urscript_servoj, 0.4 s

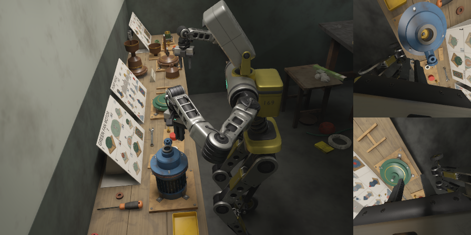R joints 103 88 -81 113 -81 109 -53, 329 -419 282, 0 0 -100, -98 19 0, 44. L joints 108 68 -87 129 108 -101 123, 320 248 276, 0 0 -100, 87 -50 0, 12. Torso joints 390. Base. Camera 195 1229 1064, 11 -81 -57, -99 -8 -8
servoj([1.7890, 1.5427, -1.4209, 1.9638, -1.4152, 1.9077, -0.9314]) # right
rq_move(154) # right
servoj([1.8800, 1.1840, -1.5161, 2.2505, 1.8787, -1.7549, 2.1493]) # left
rq_move(227) # left
set_torso([0.390])
set_base([0.000, 0.000, 0.0000])

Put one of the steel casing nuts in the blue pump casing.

servoj([1.7892, 1.5428, -1.4209, 1.9650, -1.4160, 1.9081, -0.9307]) # right
servoj([1.8099, 1.2442, -1.5525, 2.2920, 1.7973, -1.7022, 2.1363]) # left
rq_move(255) # left
set_base([0.000, 0.000, 0.0005])
